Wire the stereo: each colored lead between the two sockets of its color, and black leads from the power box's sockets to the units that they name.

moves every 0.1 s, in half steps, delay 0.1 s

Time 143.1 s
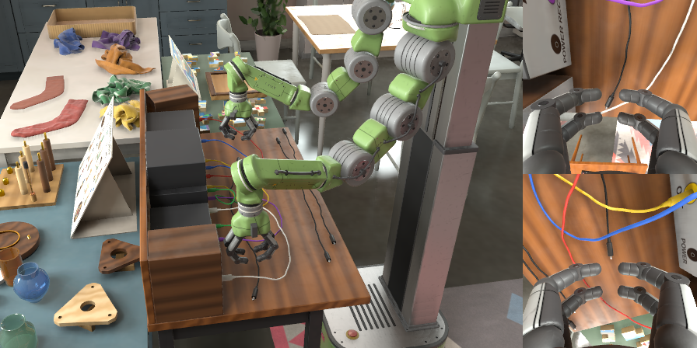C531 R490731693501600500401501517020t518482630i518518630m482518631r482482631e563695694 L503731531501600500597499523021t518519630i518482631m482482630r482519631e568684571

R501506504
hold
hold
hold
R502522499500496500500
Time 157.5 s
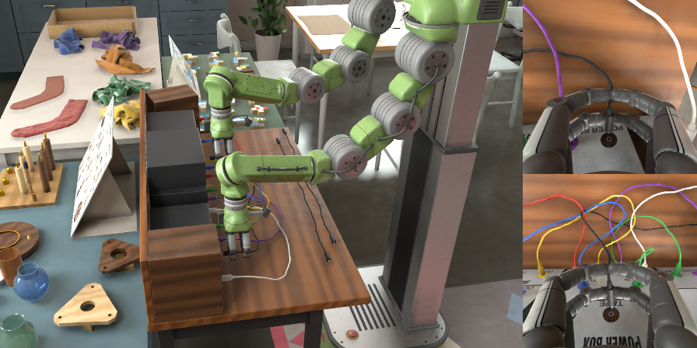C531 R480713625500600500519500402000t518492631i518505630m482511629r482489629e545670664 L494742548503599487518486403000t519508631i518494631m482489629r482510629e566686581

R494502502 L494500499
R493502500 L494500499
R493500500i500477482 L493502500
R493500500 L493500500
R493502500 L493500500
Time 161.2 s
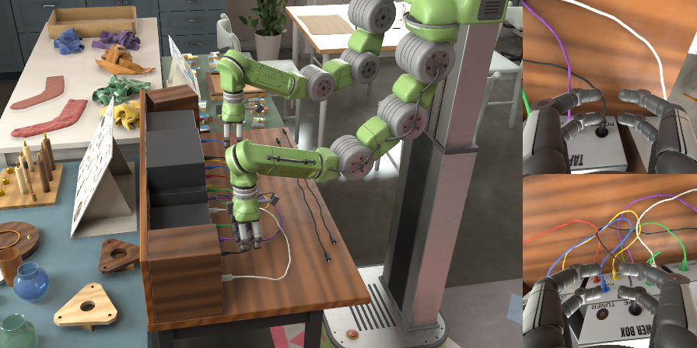C531 R489705637499600500500500400021t518482630i518519630m482518631r482482631e552670671 L501733549503599488531487406021t519518630i518481630m482482631r482518630e570687582

R535526592502540499500 L552494506503462501500
R534528590502538499500 L552498506502462503500
R536530589502538499500 L554502505502462503500
R536530589502538499500 L554504505503462501500
R534530590502538499500 L554502505503462501500
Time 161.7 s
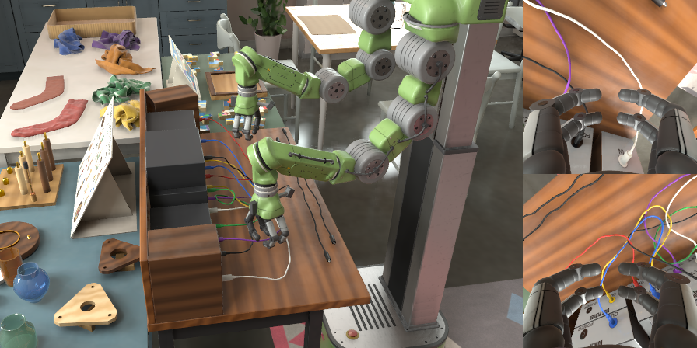C531 R500712663499600499462499408021t518482630i518519630m482518631r482482631e569679686 L517732550504600492565491425021t519518630i518481630m482482631r482518630e583691585

R533530589502538499500 L552502506501462502500
R536530589502538499500 L552504506501462502500
R535528587502538499500 L554504505501462502500
R535530587502538499500 L554504505502464503500
R536530589502538499500 L554502505502462503500
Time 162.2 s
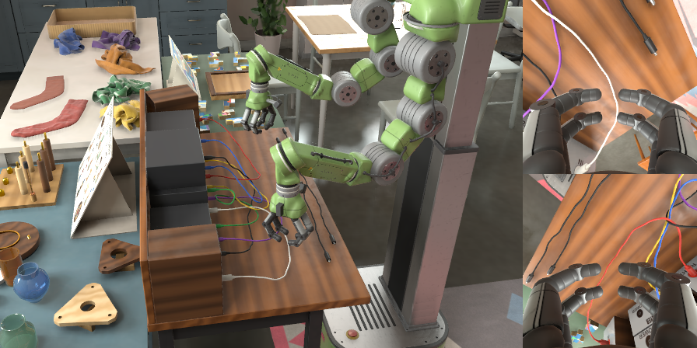C531 R509718684500600499435499424021t518482630i518519630m482518631r482482631e579684692 L530732551504600494586494449021t519518630i518481630m482482631r482518630e592694587

R535530587502538499500 L552504506504462502500
R535530587502538499500 L552504506503462501500
R537530586502536499500 L554504505503464501500
R535528587502536499500 L554504505501464502500
R534528586502538499500 L554506505501462502500
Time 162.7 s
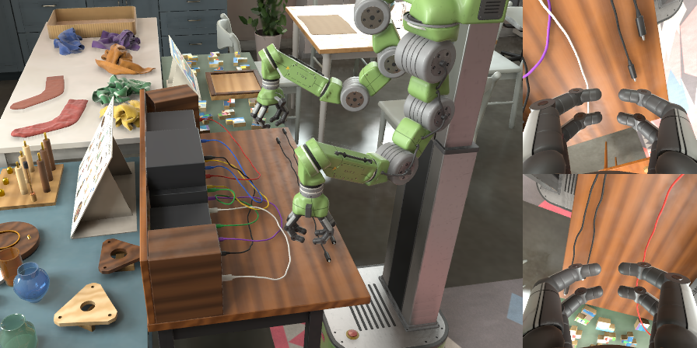C531 R518725708500600499413500451021t518482630i518519630m482518631r482482631e589690696 L544732552502600498598497482021t519518630i518481630m482482631r482518630e603696592

R534528583501538502500 L552506506502462503500
R528524570503536501500 L549508505502462503500
R521518553502534499500 L544508504503466501500
R513512530502522499500 L528508503503478501500
L512508499500492500500
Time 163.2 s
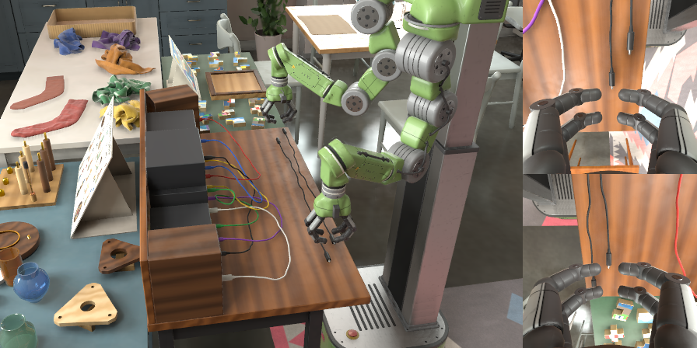C531 R526730726500600499402500482021t518482630i518519630m482518631r482482631e592695696 L556732553500600500599500515021t519518630i518481630m482482631r482518630e612699597

R500504500
hold
L501504502
hold
hold
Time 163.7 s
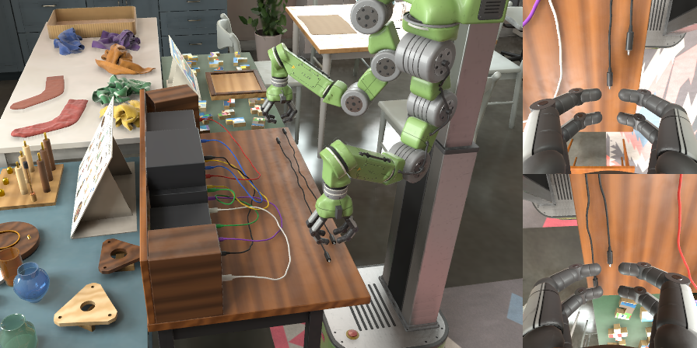C531 R526730726500600500401500483021t518482630i518519630m482518631r482482631e592695696 L557733553500600500599500516021t519518630i518481630m482482631r482518630e613699598

hold
hold
hold
L502506499
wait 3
R504522492 L497520514500498500500
